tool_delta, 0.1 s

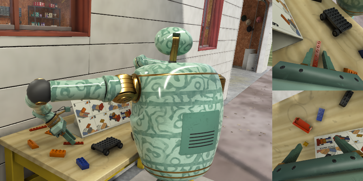R 45 420 1499, 0 100 1, -62 1 -78, 110. L -266 570 1159, 65 74 14, 19 1 -98, 32. Base. Camera 590, 2 25 97, 100 -8 0

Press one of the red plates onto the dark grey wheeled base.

R500500500 L505494482494498506500 B500500500
